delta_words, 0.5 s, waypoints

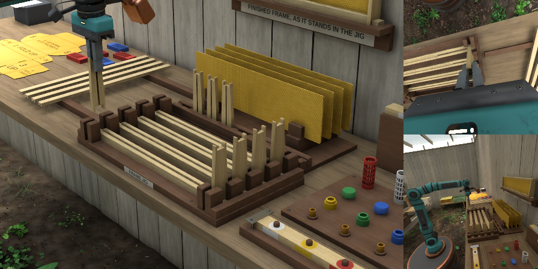R -260 527 1504, 0 100 0, -65 0 76, 9. Base. Camera 1550, -1 43 90, 100 2 0

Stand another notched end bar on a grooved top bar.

R right 1 down 30 tipaway 1 close 9 B500500500
